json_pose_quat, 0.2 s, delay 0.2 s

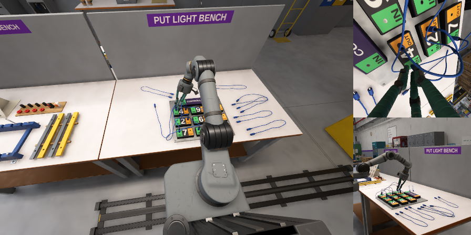R 608 71 63, -28 36 -89, -94 -30 17, 16. Base. Head -8 55. Camera 11 159 784, 57 -8 -82, -14 -99 0
{"arm": {"position": [0.608, 0.071, 0.063], "rotation": [0.061, -0.773, 0.590, 0.226], "gripper": 0.016}, "base": [0.000, 0.000, 0.000], "head": [-0.140, 0.960]}

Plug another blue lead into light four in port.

{"arm": {"position": [0.608, 0.071, 0.057], "gripper": 0.006}, "head": [-0.142, 0.960]}
